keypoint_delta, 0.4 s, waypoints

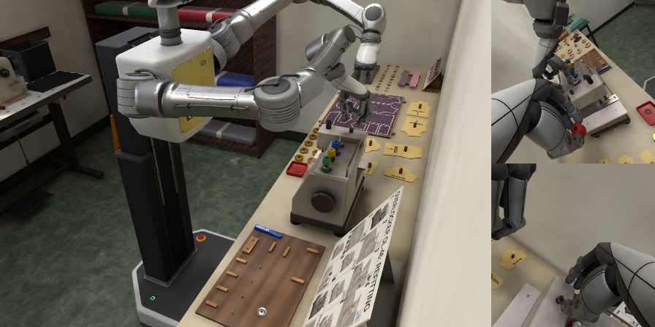R 310 596 1134, 0 100 0, 90 0 -43, 26, tips 15 30 135, 26 72 135, 6 72 135, -11 44 72. L 360 566 1289, 0 100 0, 32 0 95, 14, tips 16 -34 133, 26 -64 135, 7 -64 135, -11 -46 60. Base. Camera 894, -2 55 83, 100 4 0

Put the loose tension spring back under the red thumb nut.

R498533499504501499496501503t500500500i500500500m500500500r500500500 L500500500496500487504500513t494489497i498504498m500506498r500500500 B500500500
